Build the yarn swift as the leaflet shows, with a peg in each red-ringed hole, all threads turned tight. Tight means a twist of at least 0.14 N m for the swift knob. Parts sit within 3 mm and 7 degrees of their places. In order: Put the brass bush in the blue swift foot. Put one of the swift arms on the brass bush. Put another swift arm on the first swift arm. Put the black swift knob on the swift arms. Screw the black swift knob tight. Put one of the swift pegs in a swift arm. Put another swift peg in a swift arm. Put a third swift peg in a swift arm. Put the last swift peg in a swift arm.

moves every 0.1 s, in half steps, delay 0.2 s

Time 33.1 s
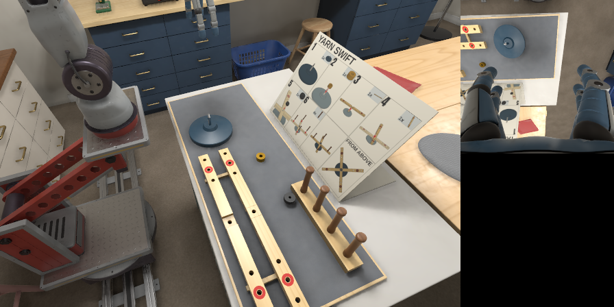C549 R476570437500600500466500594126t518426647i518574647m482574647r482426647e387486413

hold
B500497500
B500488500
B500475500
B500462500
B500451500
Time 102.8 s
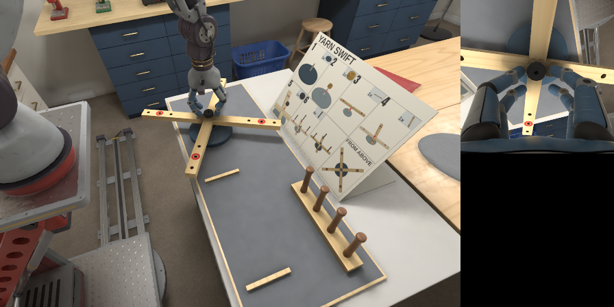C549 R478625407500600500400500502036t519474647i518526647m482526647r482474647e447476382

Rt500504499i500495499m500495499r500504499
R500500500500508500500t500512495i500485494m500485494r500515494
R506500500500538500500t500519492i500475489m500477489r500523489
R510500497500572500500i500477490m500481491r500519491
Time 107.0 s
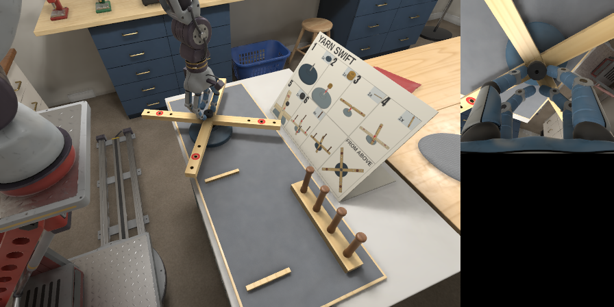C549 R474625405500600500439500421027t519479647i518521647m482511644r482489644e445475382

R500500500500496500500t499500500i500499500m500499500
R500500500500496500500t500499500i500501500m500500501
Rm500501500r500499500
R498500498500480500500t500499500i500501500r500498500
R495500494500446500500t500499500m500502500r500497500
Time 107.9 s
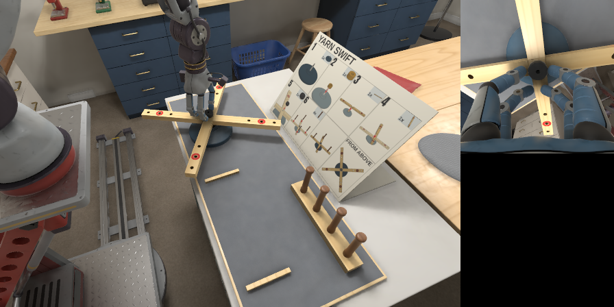C549 R473625404500600500479500402036t518474647i518526647m482514645r482485644e445475381

R507500483500378500500i500499500r500494501
R509500485500376500500
R513500487500376500500
R517500489500376500500i500499500r500499500
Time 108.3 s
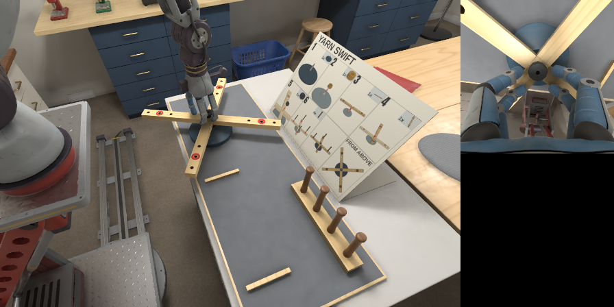C549 R474625400500600500559500420045t518470646i518531647m482528646r482472646e446474379

R517500493500378500500m500501501
R518500497500378500500r500499500
R520500504500378500500
R517500507500378500500
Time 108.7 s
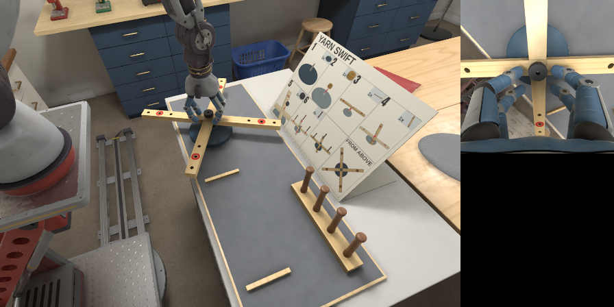C549 R477625398500600500600500492044t518470646i518530647m482529647r482471646e448475378

R515500509500376500500
R515500513500376500500
R513500515500378500500
R507500517500378500500
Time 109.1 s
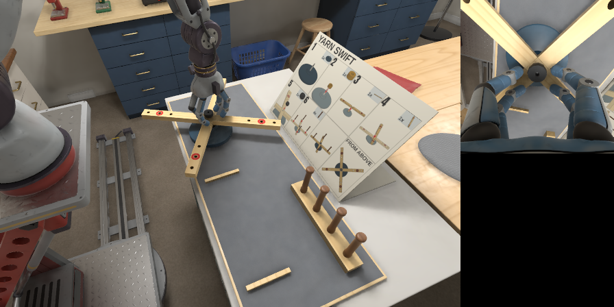C549 R481625400500600500571500570044t518470646i518530647m482530647r482471646e449476378

R503500518500378500500
R498500520500376500500
R495500518500376500500
R493500517500378500500
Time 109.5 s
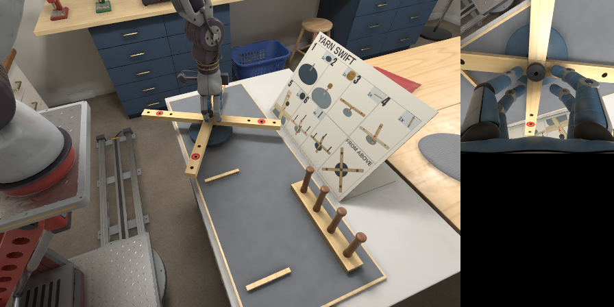C549 R482625403500600500495500600044t518470646i518530647m482530647r482471646e449477379

R489500515500378500500
R485500513500378500500
R483500507500384500500
R486500505500396500500
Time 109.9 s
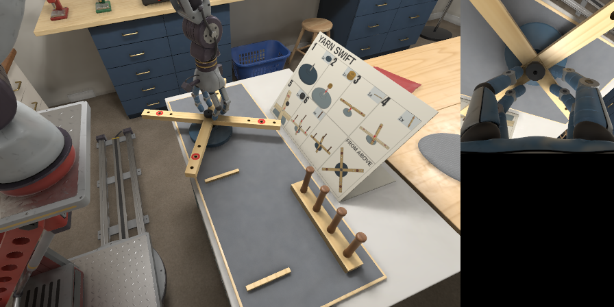C549 R480625406500600500421500561044t518470646i518530647m482530647r482471646e448477381

R490500501500424500500
R494500502500462500500
hold
R500500500
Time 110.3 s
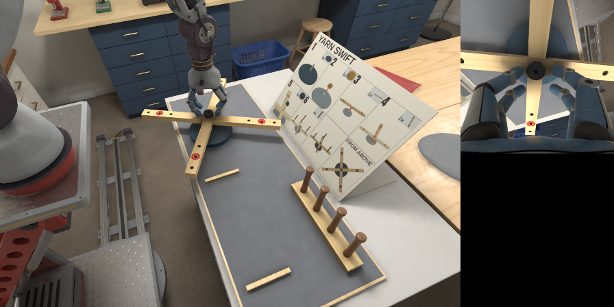C549 R478625407500600500400500502044t518470646i518530647m482530647r482471646e447477382

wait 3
R500500500500502500500t500503500i500496500m500496500r500503500
R500500500500504500500t500506500i500493500m500492500r500507500
Rt500509500i500490500m500489500r500510500
Rt500510500i500489500m500494500r500511500
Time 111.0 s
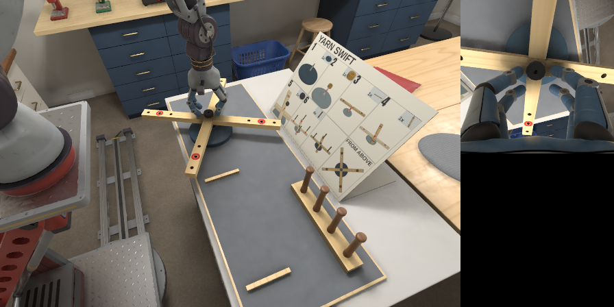C549 R478625407500600500400500502040t518472646i518528647m482528647r482472646e447477382

Rt500499500i500495500m500494500r500505500
R500500500500506500500t500501500i500498500m500498500
R506500498500538500500t500515495i500480492m500480492r500517493
R512500497500574500500t500529487i500463480m500464480r500534481
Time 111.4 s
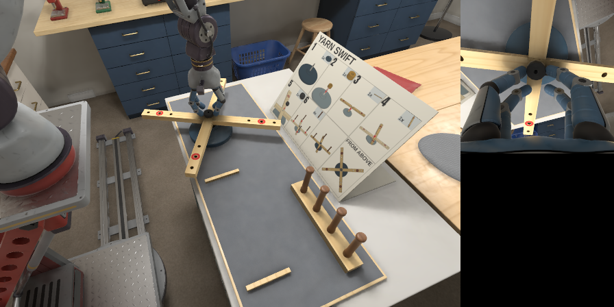C549 R478625407500600500400500503030t518475647i518521647m482519647r482482647e447477382

R515502493500604500500t500538479i500453467m500457469r500542470
R515500491500618500500t500533483i500457473m500472481r500528481
R513500487500624500500t500526488i500465481m500481489r500520489
R509500485500626500500
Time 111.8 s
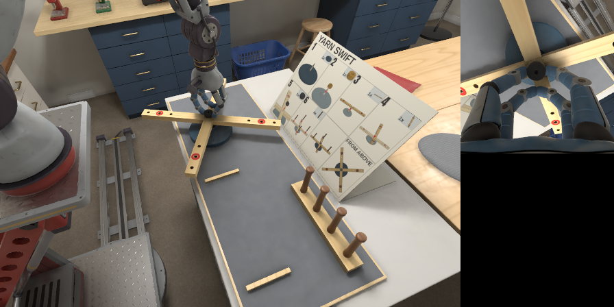C549 R480625407500600500416500554024t518479646i518519646m482504641r482495641e448477382

R505500482500626500500t501528487i500462479m500478487r500522487
R502500480500626502500t501529486i500461477m500477485r500524485
R495500482500626502500i500462478r500523486
R491500481500626500500t501528487m500478486
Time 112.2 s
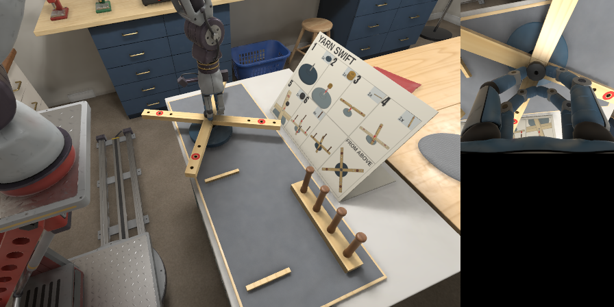C549 R482625403501600500487500599025t518479646i518519646m482504641r482494641e449477380

R487500483500626500500i500462479r500522487
R483500487500626500500
R481500488500626500500
R478500494500626500500t500527487i499463479m500479487r500521487
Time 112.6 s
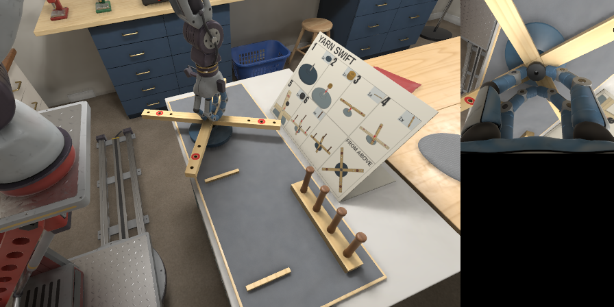C549 R481625400500600500568500574024t518479646i518519646m482504641r482494641e450476378

R478500498500626500500
R478500502500626500500t501525488i499463480m500480488r500521488
R477498506500624500500
R481498511500620500500t501525488i499462479m500479487r500522487
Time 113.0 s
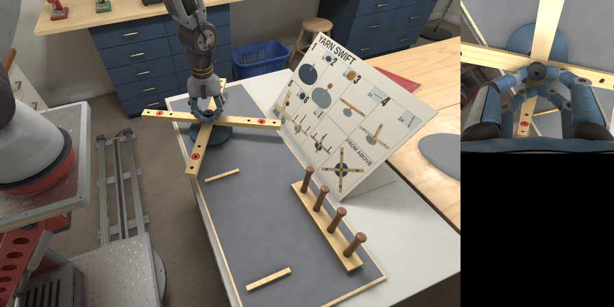C549 R478626398500600500600500495024t517480646i518520646m482504641r482494641e449475378

R485500513502606500500
R489500513502588500500
R491498513500574500500
R493498511500566500500t500526488i499461478m500478486r500522486
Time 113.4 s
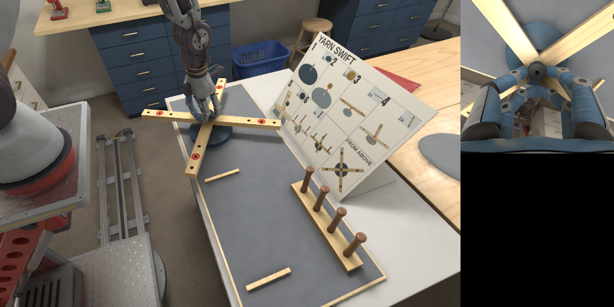C549 R474626399500600500567500425025t518480646i518520646m482504641r482494641e447475379

R495500512500562500500
R497500512502558500500
R497498508500538500500
hold
